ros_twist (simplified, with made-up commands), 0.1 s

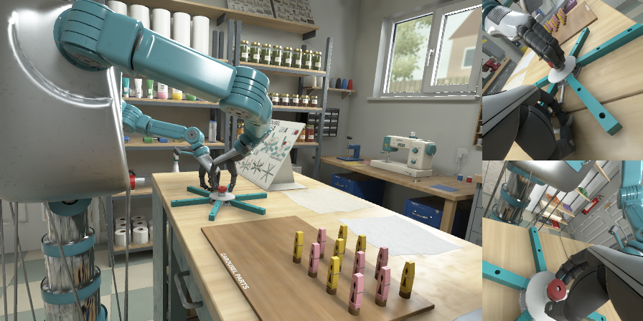R 432 -114 52, 0 0 -100, -47 88 0, 39, tips 15 20 124, 24 73 125, 6 74 126. L 463 17 -4, 0 0 -100, -24 97 0, 0, tips 19 -36 106, 22 -53 108, 7 -44 63. Base. Camera -95 -855 316, 62 76 -19, 78 -62 5

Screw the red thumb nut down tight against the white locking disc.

right_twist: {linear: {x: -0.001, y: -0.002, z: -0.005}, angular: {x: 0.01, y: -0.02, z: 2.08}}
right_gripper: {position: 0.039}
right_thumb: {thumb_x: 0.000, thumb_y: 0.000, thumb_z: 0.000}
right_index: {index_x: 0.000, index_y: 0.000, index_z: 0.000}
right_middle: {middle_x: 0.000, middle_y: 0.000, middle_z: 0.000}
left_twist: {linear: {x: 0.000, y: 0.000, z: 0.000}, angular: {x: 0.00, y: 0.00, z: 0.00}}
left_gripper: {position: 0.000}
left_thumb: {thumb_x: 0.000, thumb_y: 0.000, thumb_z: 0.000}
left_index: {index_x: 0.000, index_y: 0.000, index_z: 0.000}
left_middle: {middle_x: 0.000, middle_y: 0.000, middle_z: 0.000}
cmd_vel: {linear: {x: 0.000, y: 0.000}, angular: {z: 0.00}}
